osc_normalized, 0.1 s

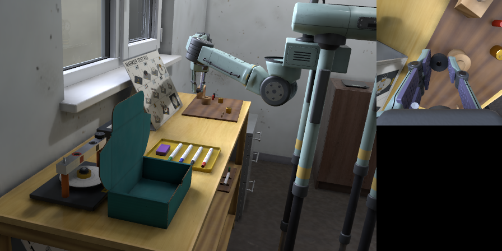R 624 -480 86, 1 0 -100, -85 -53 -1, 28. Base. Camera 233 1385 521, 21 -92 -32, -97 -25 7

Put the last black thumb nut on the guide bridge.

[0.016, 0.142, 0.029, 0.004, -0.003, 0.072, 0.72, 0.000, 0.000, 0.000]
